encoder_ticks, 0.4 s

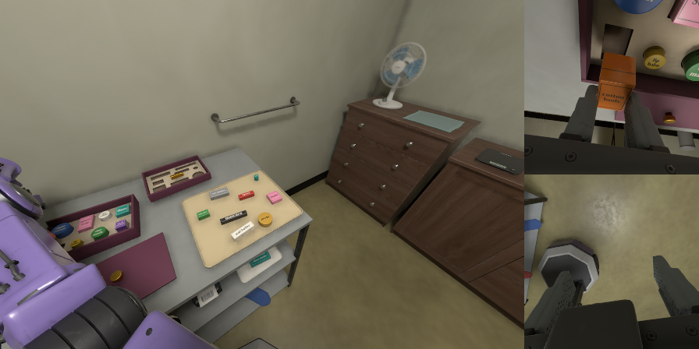R joints 153 -1 -41 78 48 -98 -10, 486 -469 304, 0 0 -100, 0 -100 0, 94. L joints 159 68 -64 36 28 -126 -161, 108 766 113, -30 -41 -86, 80 -59 0, 33. Torso joints 650. Base. Camera 128 36 596, 70 30 -65, 40 -92 0
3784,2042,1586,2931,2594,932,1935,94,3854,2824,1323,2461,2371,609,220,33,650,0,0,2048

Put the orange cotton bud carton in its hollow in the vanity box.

3784,2042,1586,2932,2593,933,1935,94,3838,2846,1343,2430,2367,599,223,28,650,0,0,2048
